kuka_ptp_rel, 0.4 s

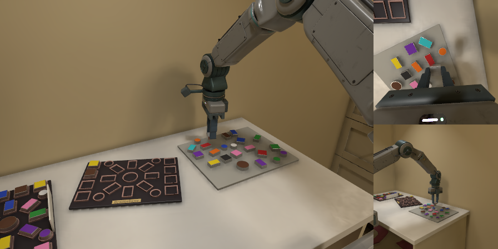R joints 19 56 17 75 -17 52 -71, 679 -97 56, 0 2 -100, 95 -31 -1, 27. Torso joints 538. Base. Camera 31 319 469, 80 -40 -45, -45 -89 -1

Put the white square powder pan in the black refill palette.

PTP_REL {A1 -7.34, A2 -2.89, A3 -0.45, A4 5.60, A5 0.35, A6 -2.52, A7 8.67}
GRIP(22.1)
